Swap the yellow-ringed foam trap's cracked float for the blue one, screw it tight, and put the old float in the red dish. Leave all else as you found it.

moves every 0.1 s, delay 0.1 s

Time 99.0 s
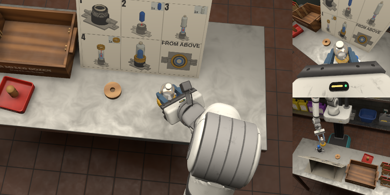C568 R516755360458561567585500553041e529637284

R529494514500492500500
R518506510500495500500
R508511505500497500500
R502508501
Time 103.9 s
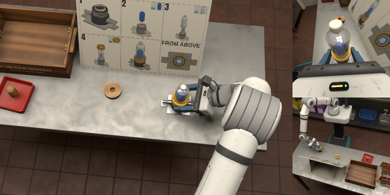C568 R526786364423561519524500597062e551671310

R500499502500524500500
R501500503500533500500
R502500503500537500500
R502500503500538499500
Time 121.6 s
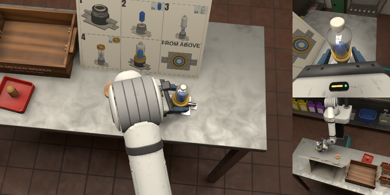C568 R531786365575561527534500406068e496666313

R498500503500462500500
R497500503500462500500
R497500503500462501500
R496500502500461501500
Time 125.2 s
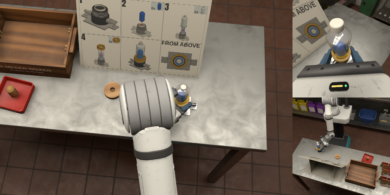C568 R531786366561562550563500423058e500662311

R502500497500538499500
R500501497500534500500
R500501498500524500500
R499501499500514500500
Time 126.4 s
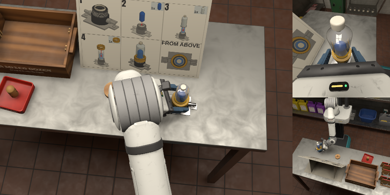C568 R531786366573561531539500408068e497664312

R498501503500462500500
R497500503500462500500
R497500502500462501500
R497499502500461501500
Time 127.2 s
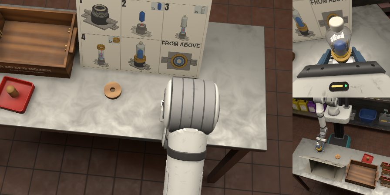C568 R528787367507562578600500491068e523659310

R497499500501461501500
R497499500501461501500
R498499500501461500500
R499499499501462500500
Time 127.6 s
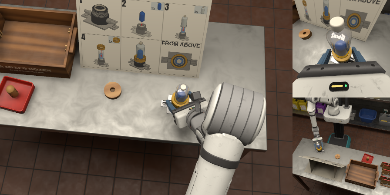C568 R527787366462561569588500548068e542661307

R499499499500462501500
R499499498500461501500
R499500498500463500494
R500501497500472500500
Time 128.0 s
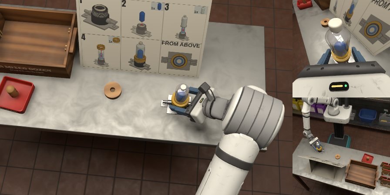C568 R526786365431561538548500588068e550667308

R500500498500484500485
R500499499500498500500
R499499501500511500500
R500499503501525500500
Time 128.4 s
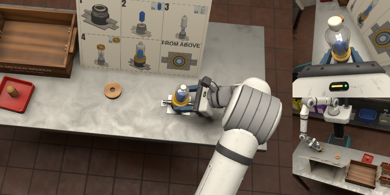C568 R526787364424562519524500597058e551671310

R500499504501535500500
R501499504500538500500
R502499503499538500500
R502499503499537500500
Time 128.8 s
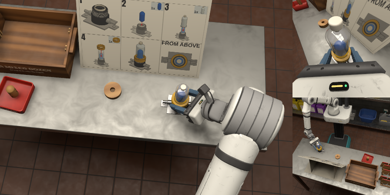C568 R527787366444561556571500571058e547663306

R503499502499537500500
R503499502499537500500
R503500501499538500500
R504500501500538500500
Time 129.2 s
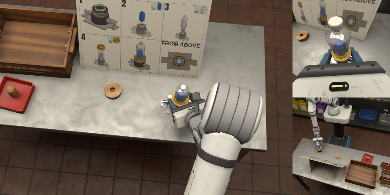C568 R528787366478561576596500528058e537660308

R504500501500538500500
R504500500500539499500
R505500500500539499500
R504500499500538500500
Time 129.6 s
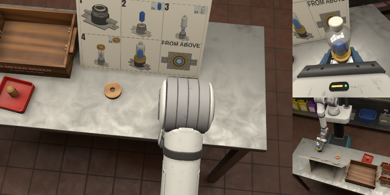C568 R529787367529561574593500463058e510660311

R504500498500537500500
R503500498500537500500
R503500497501538499500
R502500497501538499500
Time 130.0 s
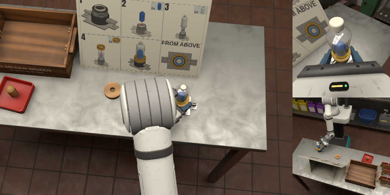C568 R531787366560562550564500423058e500662311

R501500497500538500500
R500500497500534500500
R500500498500525500500
R499500499500513500510
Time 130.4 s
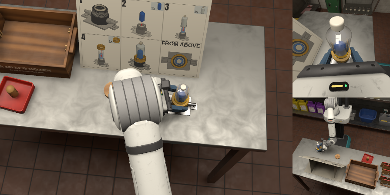C568 R531787365578561510513500401058e495670315

R499500500500500500500
R500500502501487500500
R501500503501474500500
R500499503500465500500
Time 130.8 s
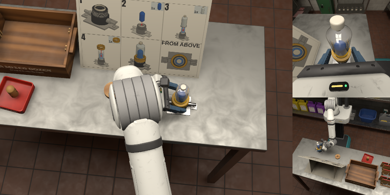C568 R531787365578561512515500401068e495669315

R499499503500462500500
R498500503500462501500
R498500503500462501500
R497500502500462500500
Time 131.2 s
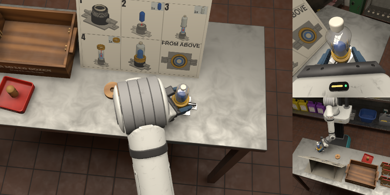C568 R531787366563561548560500420068e499663312

R496500502500462500500
R496500503500461501500
R496500502500461501500
R497499502501460501500
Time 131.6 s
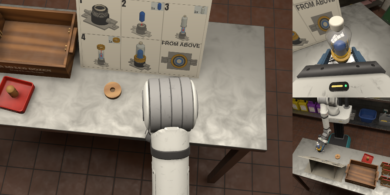C568 R529787367527562574594500466068e513659311

R496499501501460501500
R497499501501461501500
R497499500501461501500
R497499500501461500500
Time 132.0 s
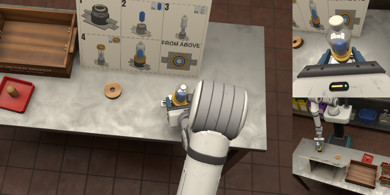C568 R527787366482562577597500523068e535660308

R498499500501461500500
R498499500501461501500
R499499499500461501500
R500500498500461500500
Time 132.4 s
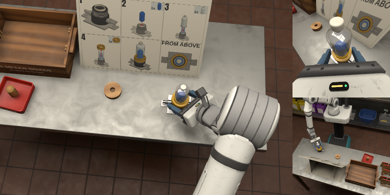C568 R526787365442561554569500573068e548664307

R500500497500465500480
R500500497500475500500
R500500498500485500500
hold
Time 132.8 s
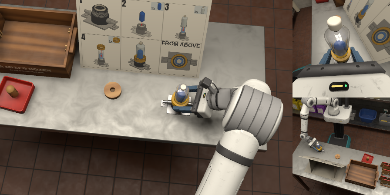C568 R526787364423562518524501597058e551672311

hold
hold
hold
R500500501501505500500
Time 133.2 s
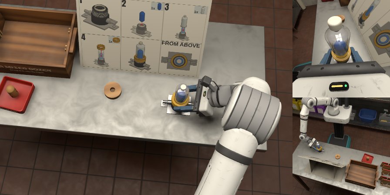C568 R526787364423562516521501598058e551672311

R500500502501512500500
R500500503501522500500
R500500504501531500500
R501500504500536500500
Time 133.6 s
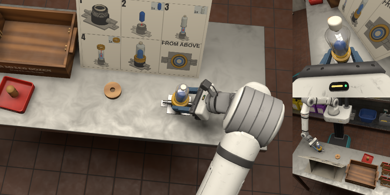C568 R526787365429561535545500589058e551669309

R501500504500538499500
R502500504499538499500
R502500503499537499500
R502500503499536499500
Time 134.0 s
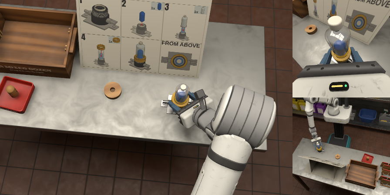C568 R527787366465561571590500544058e542661307

R503500502499535499500
R503500502500534499500
R503500501500533499500
R503500500500529499500
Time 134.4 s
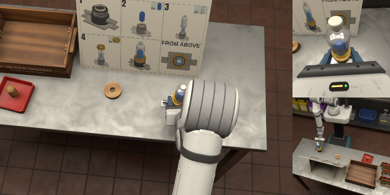C568 R528787366505561579600500493058e524659310

R503500500500525499500
R503500500500522499500
R503500500500522499500
R503500500500522499500
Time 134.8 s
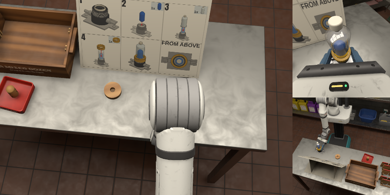C568 R529787366533561572591501458058e511660311

R503500500500522499500
R503500500500522499500
R503500499500523499500
R503500499500524499500
